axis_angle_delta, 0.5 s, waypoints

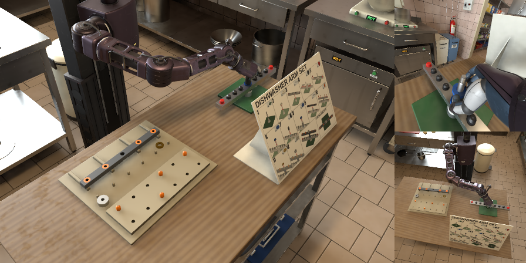R 567 211 108, -12 49 -86, 96 29 4, 15, tips 15 19 91, 14 57 92, 5 37 56, -9 35 49, -18 34 44. Base. Camera 987 -953 913, -36 64 -68, 86 51 1

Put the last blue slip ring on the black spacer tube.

position: -0.2 -0.1 0.1; rotation: 0.37 -0.89 -0.28 0.1; gripper: 8.1; thumb: -0.1 -2.8 1.4; index: 0.5 3.2 1.3; middle: 0.0 5.0 5.0; ring: 0.0 -0.2 0.4; little: 0.0 -0.2 0.3
base: 0.0 0.0 0.0
